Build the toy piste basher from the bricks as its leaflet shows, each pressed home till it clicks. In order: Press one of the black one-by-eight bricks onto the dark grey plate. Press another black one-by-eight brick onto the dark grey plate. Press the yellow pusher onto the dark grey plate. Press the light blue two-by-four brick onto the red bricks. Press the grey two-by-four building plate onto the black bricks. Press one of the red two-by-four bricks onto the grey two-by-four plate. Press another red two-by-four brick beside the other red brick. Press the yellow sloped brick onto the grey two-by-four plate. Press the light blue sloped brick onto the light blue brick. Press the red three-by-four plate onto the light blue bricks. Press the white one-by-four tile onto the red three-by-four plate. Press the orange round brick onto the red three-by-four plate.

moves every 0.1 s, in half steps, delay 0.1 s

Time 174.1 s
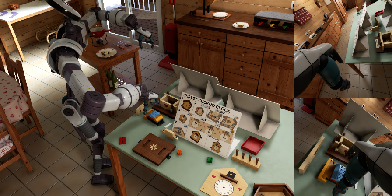C535 R483792645499600500574501568084t521487652i521629653m509555592e411696534 L479731780500600500401500516046t521488653i521396654m508446593e365678860

hold
hold
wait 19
Re496508501
Re490520499
Re486526498
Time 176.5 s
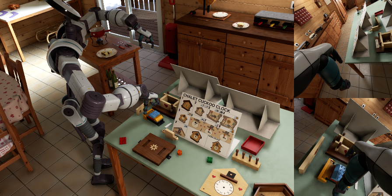C535 R483792645499600500574501568085t521487652i521630653m509555592e411696534 L479731780500600500401500516046t521488653i521396654m508446593e365678860

Re486530498
Re486530498
Re484530498
Re484528500
Re484528500
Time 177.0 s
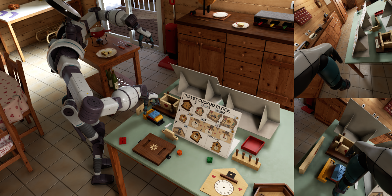C535 R483792645499600500574500568085t521487652i521630653m509555592e407704533 L479731780500600500401500516046t521488653i521396654m508446593e365678860

Re486530502
Re484532502
Re484532502
Re484532502
Re484534504
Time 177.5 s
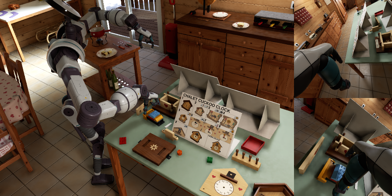C535 R483792645499600500574501568085t521487652i521630653m509555592e402713534 L479732780500600500401500516046t521488653i521396654m508446593e366678860

Re483534506
Re483534506
Re483536508
Re483540508
Re481540511
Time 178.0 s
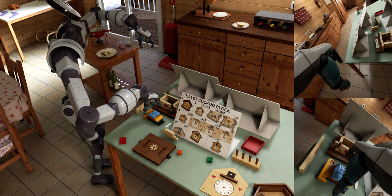C535 R483792645499600501574500568085t521487652i521630653m509555592e398721535 L479732780500600500401500516046t521488653i521396654m508446593e365678860

Re482542513
Re480544515
Re480548517
Re480548519
Re479550521
